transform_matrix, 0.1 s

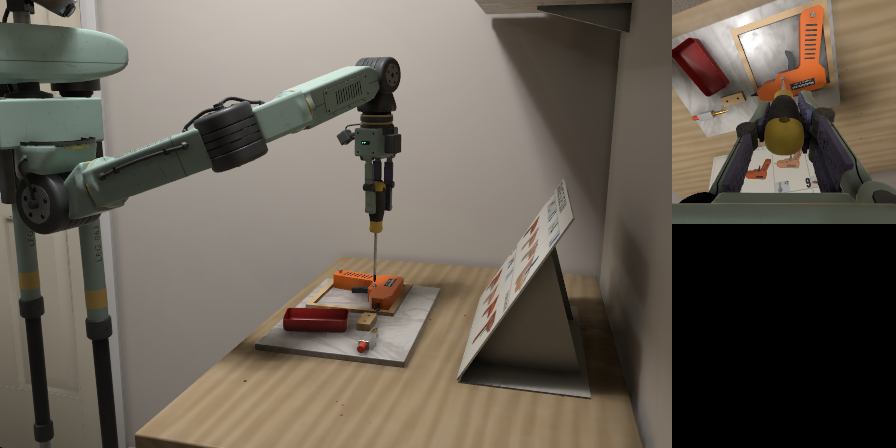R 614 434 216, 0 0 -100, -3 100 0, 31. Camera 1294 -687 449, -56 80 -21, 82 57 0
matrix: -0.999 -0.032 0.003 0.614 -0.032 0.999 0.000 0.434 -0.003 0.000 -1.000 0.216; gripper: 0.031

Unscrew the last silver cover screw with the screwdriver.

matrix: -0.873 0.487 0.003 0.615 0.487 0.873 -0.002 0.434 -0.003 0.000 -1.000 0.217; gripper: 0.001
